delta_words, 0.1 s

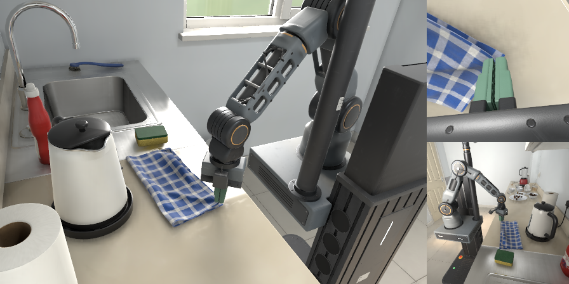R 55 520 582, -1 100 0, 98 1 -21, 1. Camera 557, 4 54 84, 100 -7 0

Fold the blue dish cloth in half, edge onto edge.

R down 4 tipright 1 close 1
